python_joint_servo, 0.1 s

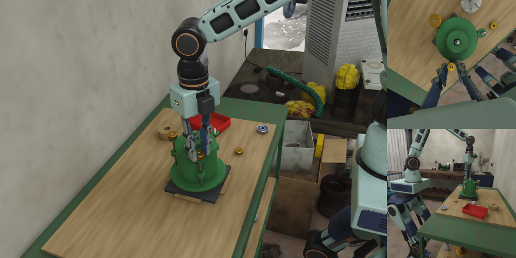R joints -44 19 -30 103 10 60 43, 465 149 175, 1 0 -100, -54 -84 0, 26. Torso joints 375. Base. Camera 203 735 683, 35 -75 -57, -92 -37 -7
arm.servo_j([-0.764, 0.334, -0.519, 1.806, 0.182, 1.042, 0.749])
arm.gripper.move(0.026)
torso.move(0.375)
base.move(0.000, 0.000, 0.000)

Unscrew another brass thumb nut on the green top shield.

arm.servo_j([-0.678, 0.321, -0.413, 1.802, 0.142, 1.046, 0.268])
arm.gripper.move(0.013)
